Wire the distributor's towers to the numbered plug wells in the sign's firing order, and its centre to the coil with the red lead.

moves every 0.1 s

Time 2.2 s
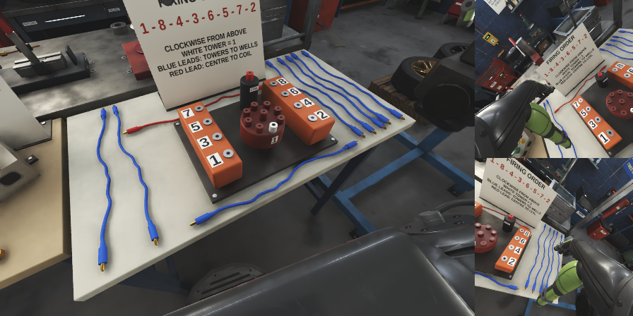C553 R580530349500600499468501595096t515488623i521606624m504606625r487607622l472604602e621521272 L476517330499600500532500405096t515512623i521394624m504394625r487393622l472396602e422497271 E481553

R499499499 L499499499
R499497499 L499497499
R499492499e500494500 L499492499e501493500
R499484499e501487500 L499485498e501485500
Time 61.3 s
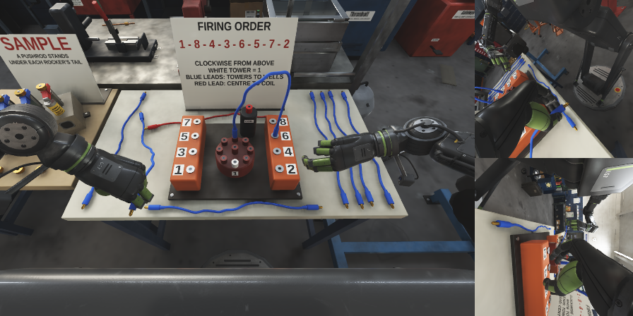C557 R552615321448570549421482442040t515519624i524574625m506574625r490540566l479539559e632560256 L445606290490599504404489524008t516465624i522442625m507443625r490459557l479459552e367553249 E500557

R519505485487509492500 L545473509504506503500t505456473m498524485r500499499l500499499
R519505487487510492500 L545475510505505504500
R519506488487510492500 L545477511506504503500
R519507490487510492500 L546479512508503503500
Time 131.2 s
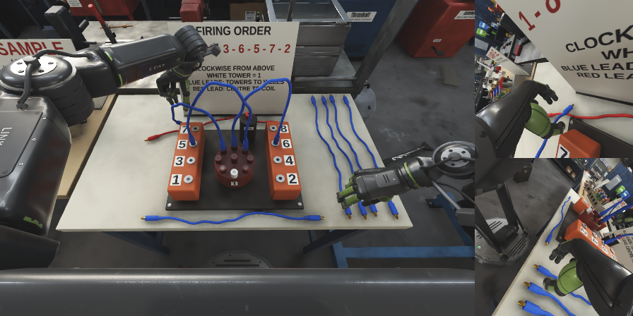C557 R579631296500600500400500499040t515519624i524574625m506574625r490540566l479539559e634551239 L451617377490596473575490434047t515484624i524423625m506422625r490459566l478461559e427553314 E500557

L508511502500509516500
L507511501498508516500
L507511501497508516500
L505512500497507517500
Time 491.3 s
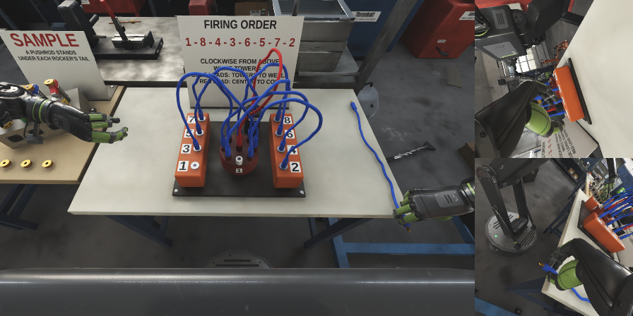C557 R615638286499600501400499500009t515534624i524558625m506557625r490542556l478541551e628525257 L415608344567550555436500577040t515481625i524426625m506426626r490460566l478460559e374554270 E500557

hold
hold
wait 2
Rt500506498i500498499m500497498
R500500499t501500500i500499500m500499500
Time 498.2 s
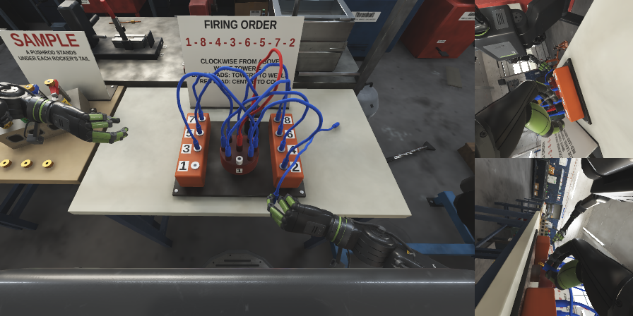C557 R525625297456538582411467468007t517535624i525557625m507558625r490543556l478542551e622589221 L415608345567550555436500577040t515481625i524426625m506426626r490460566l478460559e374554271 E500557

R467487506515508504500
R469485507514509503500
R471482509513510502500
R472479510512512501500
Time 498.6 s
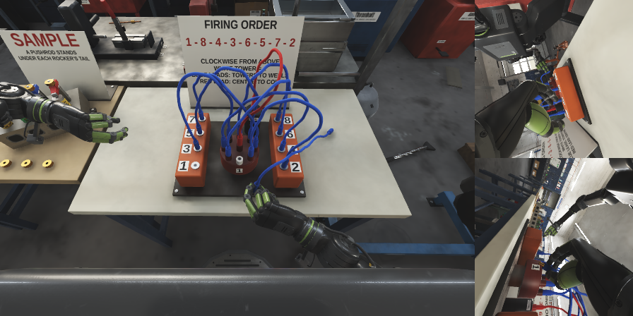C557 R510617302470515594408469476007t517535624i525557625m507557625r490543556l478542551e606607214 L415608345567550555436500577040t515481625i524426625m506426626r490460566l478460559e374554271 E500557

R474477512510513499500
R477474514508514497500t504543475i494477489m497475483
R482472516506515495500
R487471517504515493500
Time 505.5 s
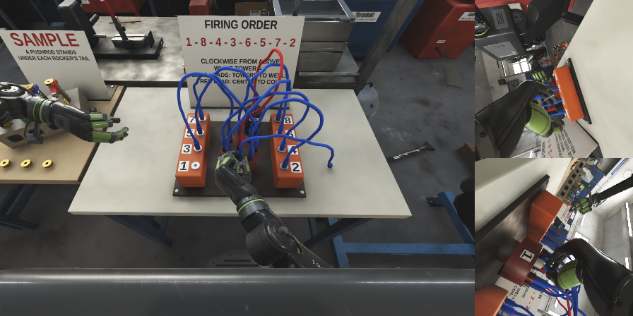C557 R501608319525513596403498525006t515535624i525556625m507557625r490543556l478542551e574628233 L415608345567550555436500577040t515481625i524426625m506426626r490460566l478460559e374554270 E500557

R504506499
R504509499
R505513499
R506515499
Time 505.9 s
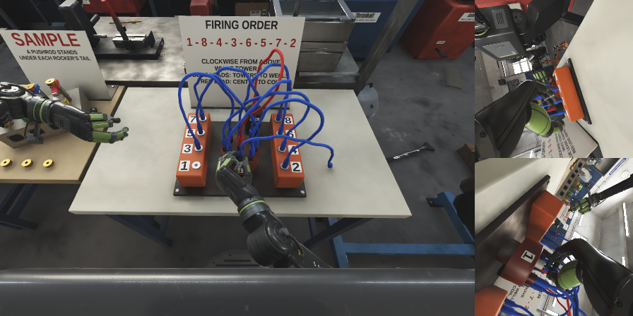C557 R501609319524511596403497524006t513535624i525556625m507557625r490543556l478542551e575627232 L416609345567550555436500577040t515481625i524426625m506426626r490460566l478460559e375554271 E500557

R507518500e506499497
R507521500e507498497
R508524500e506498495
R509523501493502499500
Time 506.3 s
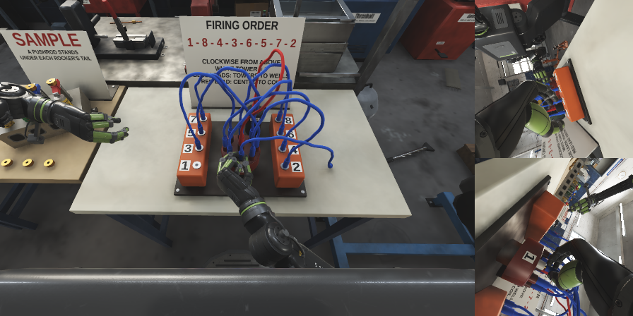C557 R502610319523510597403496524006t510536623i525556625m506558625r490543556l478542551e577627232 L416609345567550555436500577040t515481625i524426625m506426626r490460566l478460559e375554271 E500557

R510522501491502499500
R511520501
R512521501496502497500
R511522500500502496500
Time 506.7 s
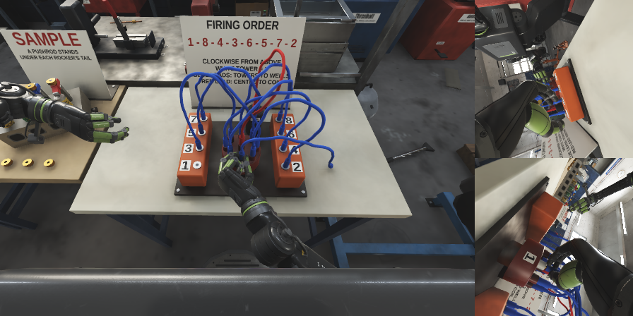C557 R503610319522511597403495523005t510538623i525557625m506559625r490543556l478542551e579627232 L416609345567550555436500577040t515481625i524426625m506426626r490460566l478460559e376554271 E500557

R510522499502502495500
R507522499502502495500
R505520502500502496500t508531481i495478490m498475486
R504518503495503497500t504517490i496482492m498479489
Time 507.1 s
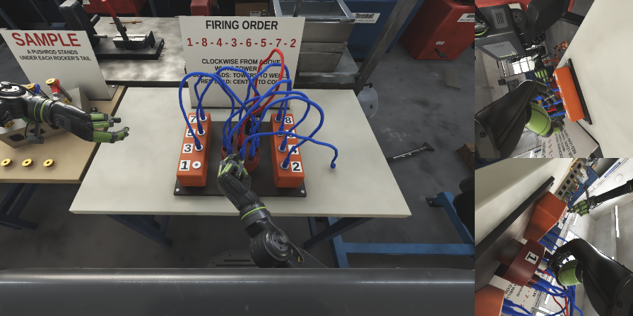C557 R502611319523503597403495523000t515554617i523554624m506557625r490543556l478542551e578626229 L416608345567550555436500577040t515481625i524426625m506426626r490460566l478460559e375554271 E500557

R504517504492503498500t503513493i497485494m498482491l501500501
R505518504492502498500t503510495i497488495m499485492r500499501l501499501
Rt501506497i497493497m499490495r500499502l501499502
Rt501503498i499496498m498492496r500499502l501499502
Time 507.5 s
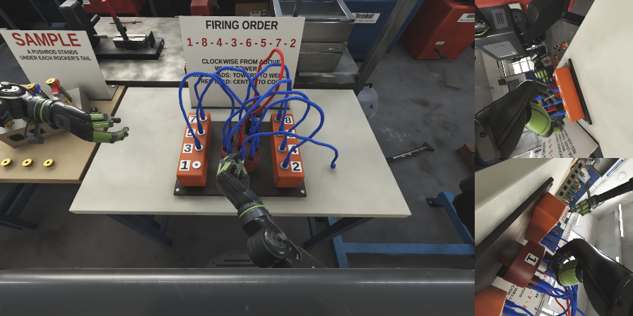C557 R501611319524507597403496524000t514551618i522552624m505554624r490542558l479541552e577627230 L416608345567550555436500577040t515481625i524426625m506426626r490460566l478460559e375554272 E500557

Rt502497502i500498499m501495498
Rt500489504i501502501m500498500r500501498l500501499
R501500502500500500500t500487504i502503502m500499500r500500499l500500499
Ri503504502r500500501l500500501
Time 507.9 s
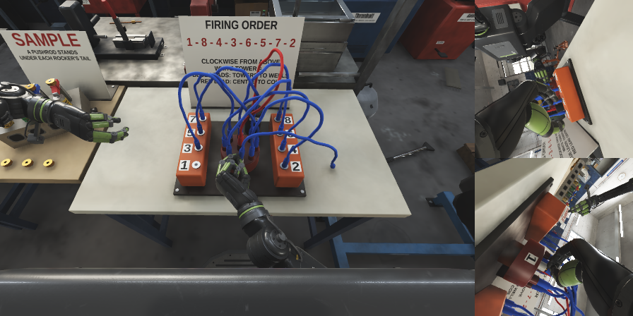C557 R501610319523506597403496524000t514548619i523553625m506555625r490542557l478541552e576627230 L416608345567550555436500577040t515481625i524426625m506426626r490460566l478460559e375554271 E500557

Rt500488503r500499502
Rr500499502
Rl501499501
R501499500500500500500t500494503i501502501m500498499r500500502l501499502
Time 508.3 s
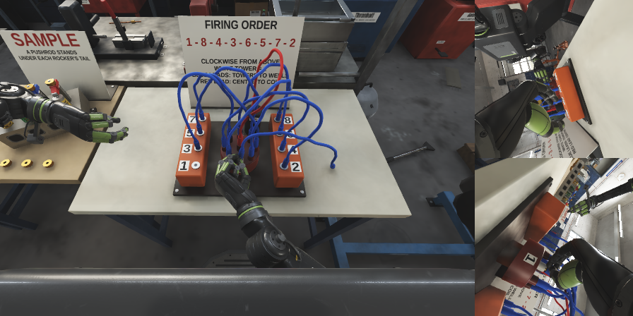C557 R500610318523506597403496524000t515545619i524553625m506554625r490541560l479540554e576627229 L415608345567550555436500577040t515481625i524426625m506426626r490460566l478460559e375554271 E500557

Rr500500502
Rr500500502l500500502
R501500500t501501501i499500500r500499502
Rl500500501
R501499499i499500499
Rt501502500i500499499
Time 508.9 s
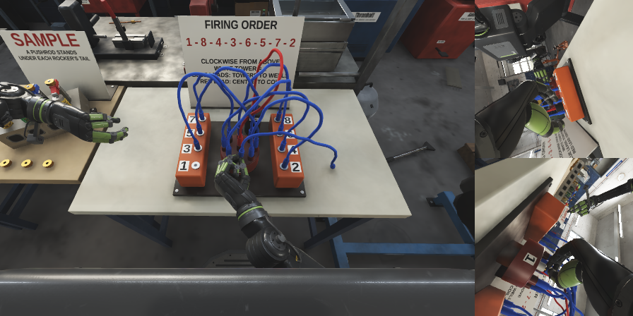C557 R500610318523506597403496524000t515541622i523553625m506553624r490540563l478540556e575627229 L415608345567550555436500577040t515481625i524426625m506426626r490460566l478460559e374554271 E500557

Rm500499500
hold
Rl501500501
Rt501497501i500504501m500503501r500500501
Rt500491502i500509501m500509501r500500502l500500502
Rt500488502i500511501m500512501r500500502
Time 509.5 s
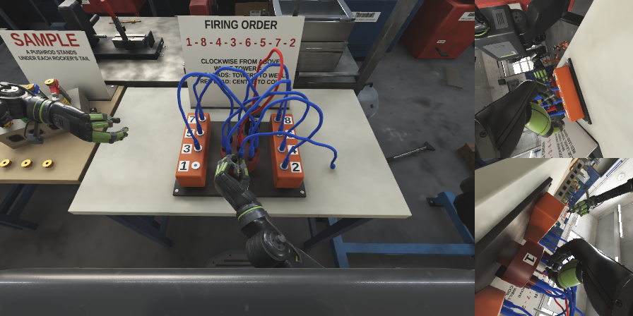C557 R500610318523506597403496524006t515537624i523558625m506558625r490540564l479540558e575627229 L415609345567550555436500577040t515481625i524426625m506426626r490460566l478460559e374554271 E500557

Rt500489501r500500502l500500502
hold
Rt500498500r500500501
Rl500499500
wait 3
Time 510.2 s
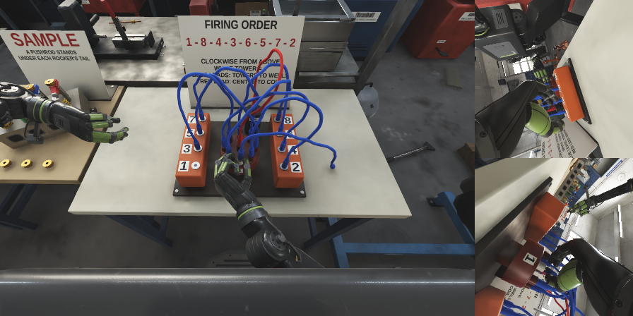C557 R500610318523506597403496524021t515528624i523564625m506565625r490540566l478539559e575627229 L415609345567550555436500577040t515481625i524426625m506426626r490460566l478460559e374554270 E500557

hold
R501499500
R502500502499500500500
R503499503498501499500
R503497503497501499500
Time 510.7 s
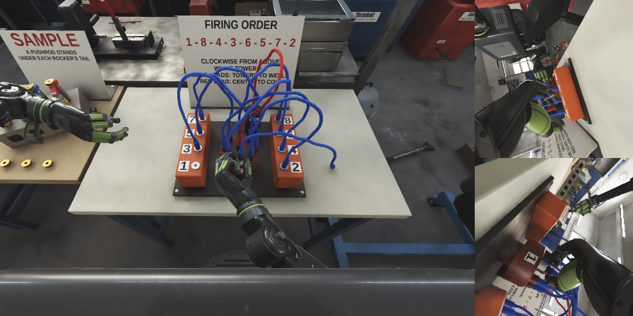C557 R501610319524508597403497524021t515528624i523564625m506565625r490540566l478539559e575627230 L415609345567550555436500577040t515481625i524426625m506426626r490460566l478460559e374554271 E500557

R502494502497501499500
R501493501497501499500
R501493501497501499500
R501494501
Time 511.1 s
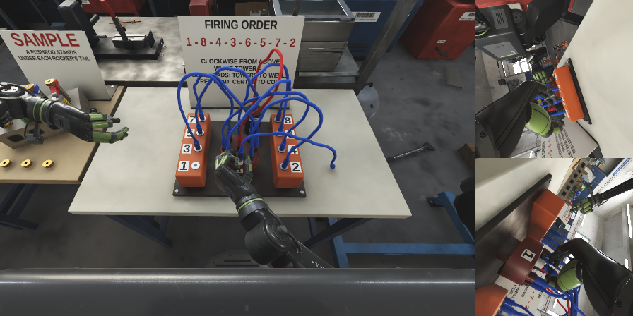C557 R501608320525512596403500525020t515528624i523564625m506564625r490540566l478539559e573628233 L415609345567550555436500577040t515481625i524426625m506426626r490460566l478460559e374554271 E500557

R501496501499500500500
R502498500499500500500m500502501
R502498500
Rm500502501
hold
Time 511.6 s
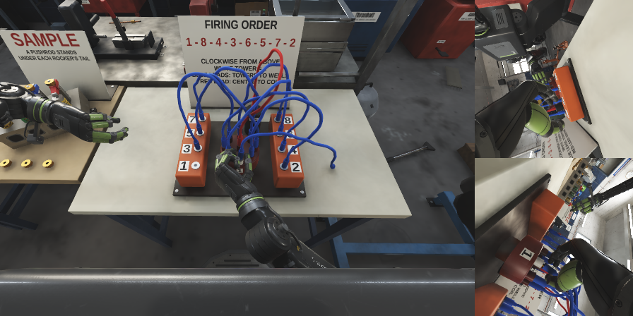C557 R501607320525513596403501525020t515528624i523564625m506564625r490540566l478539559e573628234 L415608345567550555436500577040t515481625i524426625m506426626r490460566l478460559e374554271 E500557

Rt500505500i500495500m500496500
Rm500495500
Rt500505500i500495500m500495500
Rt500500499i500495500m500495500
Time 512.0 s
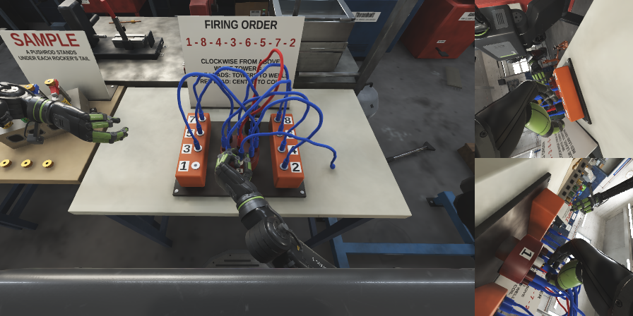C557 R501607320525513596403500525013t515532625i524560626m506559625r490540566l478539559e573628234 L415609345567550555436500577040t515481625i524426625m506426626r490460566l478460559e374554270 E500557

Rt500499500i500498500m500495500
Ri500500499m500495500
Rt500503499i500497499m500499499
Rt501510497i499495498m500498498r500500499l501501499
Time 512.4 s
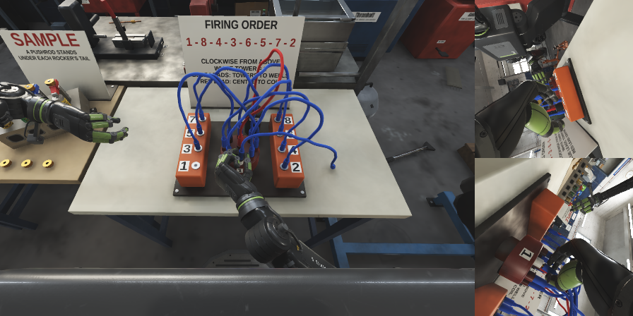C557 R501607320525513596403500525012t515530624i524558625m507557626r490540566l478539559e573628234 L415609345567550555436500577040t515481625i524426625m506426626r490460566l478460559e374554271 E500557

Rt502515496i499492498m499496497r500500497l501501497
Rt502515496m499494497
Rt501514496i499492498r500500497
Rr500500497l500500498
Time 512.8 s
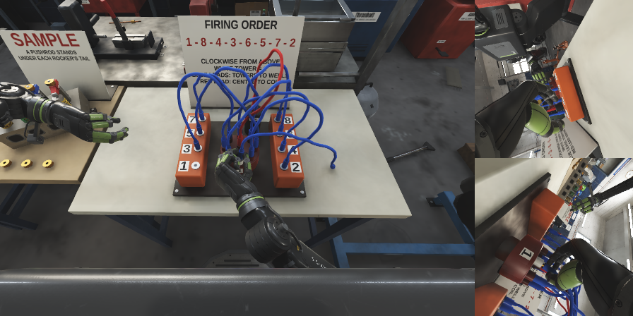C557 R501607320525513596403500525010t515533624i524558626m506557625r490540563l479540556e573628234 L415609345567550555436500577040t515481625i524426625m506426626r490460566l478460559e374554271 E500557

Rl500500498
Ri498492497r500500497l500501498
hold
Rt501509497i499495498m500496498l500500499
Rt500502500i500499500m500499500r500500501l500499500
Rt500498500i501502500m500502500l500499501
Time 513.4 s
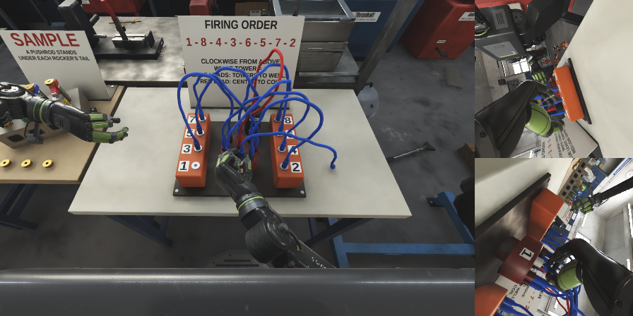C557 R501607320525513596403500525010t515532624i524558626m506557625r490540560l478540554e573628234 L415609345567550555436500577040t515481625i524426625m506426626r490460566l478460559e374554271 E500557

Rt500497500i500504500m500504500
Rt500495500i500508500m500508500r500500501l500500501
Rt500495500r500500502l500500502
R501499500t500499500i500504500l500500503
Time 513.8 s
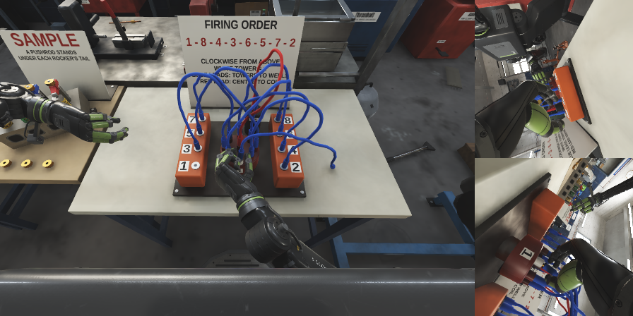C557 R501607320525513596403500526022t515527624i524566626m506563625r490540562l478540556e573628234 L415609345567550555436500577040t515481625i524426625m506426626r490460566l478460559e374554271 E500557

Rm500504501r500500502
Ri500499500m500504501r500500502
Rr500500502l501500502
R501500501m501505501r500500502
Rr500500502
hold
Rm500505501
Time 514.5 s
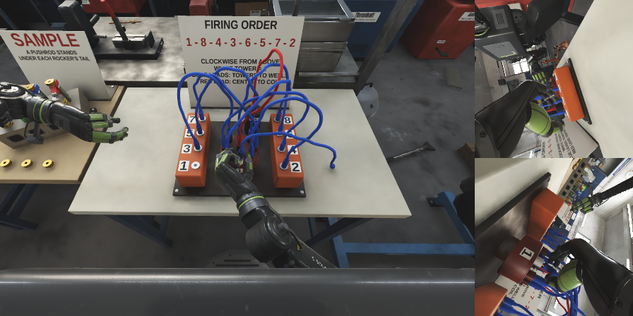C557 R501607320525513596403500525021t515528624i524565626m506564624r490540566l479539559e573628235 L415608345567550555436500577040t515481625i524426625m506426626r490460566l478460559e374554271 E500557

Rm500506502
Rt500505500i500493499m500499501
Rm500498501
Ri500494500m500497501
Rt500499500i500496500m500496500
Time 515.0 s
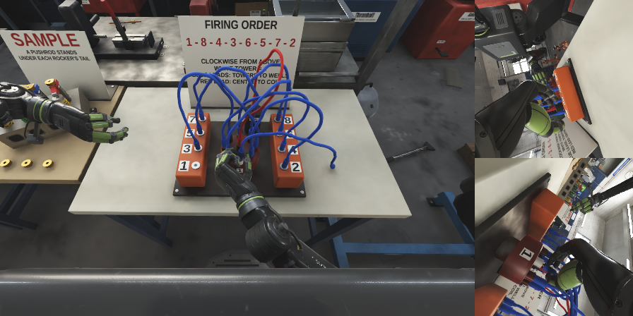C557 R501607320525513596403500525015t515531625i524559625m506562625r490540566l479539559e573628235 L415609345567550555436500577040t515481625i524426625m506426626r490460566l478460559e374554271 E500557

Ri500495500m500495500
Ri500499500m500495500
Rm500495500
Rm500495500
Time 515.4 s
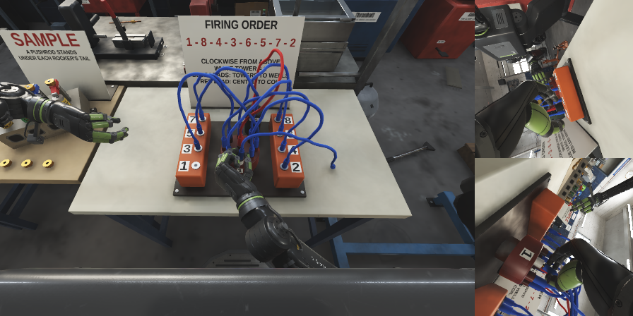C557 R501607320525513596403500525013t515529624i524558626m506557626r490540566l479539559e573628235 L415609345567550555436500577040t515481625i524426625m506426626r490460566l478460559e375554271 E500557

Rt500502500i499498500m500499500
Rt501507498i499495498m500498498
Rt501513497i498493498m500496497r500500497l500500497
Rt502516496i498491497m500493497
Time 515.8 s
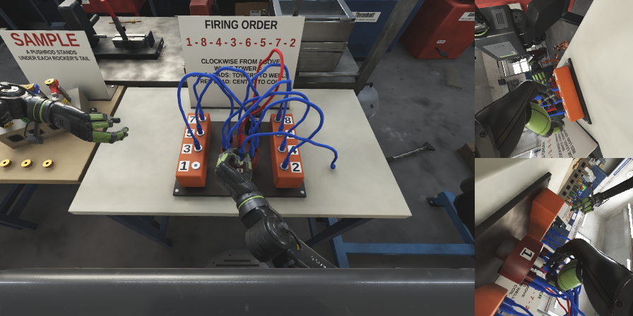C557 R501608320525513596403500525011t515531624i524558626m506556625r490540564l479540558e573628235 L415609345567550555436500577040t515481625i524426625m506426626r490460566l478460559e374554271 E500557

Rt501514496r500500497
R501499499t501514496m499493497r500500497l501501498
Rr500500497l501501498
Rl501501498
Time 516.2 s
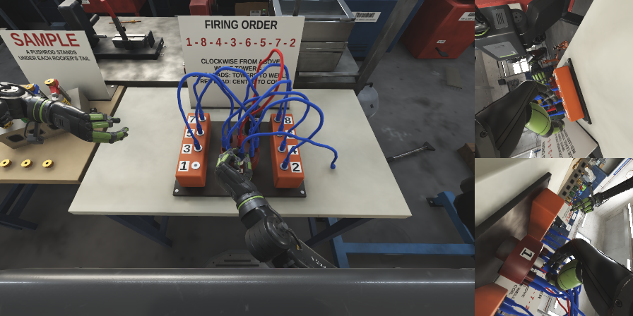C557 R501608320525513596403500525010t515531624i523557626m506556625r490540560l479540555e573628235 L415609345567550555436500577040t515481625i524426625m506426626r490460566l478460559e374554271 E500557

Rr500500497l500500498
Rt501509497i499494498m500496498r500500499l500500499
Rt500502500i500499500m500499500r500500501l500500501
Rt500498500i500502500m500502500
Rt500497500i500504500m500504500
Rt500494500i500508500m500509500r500500501
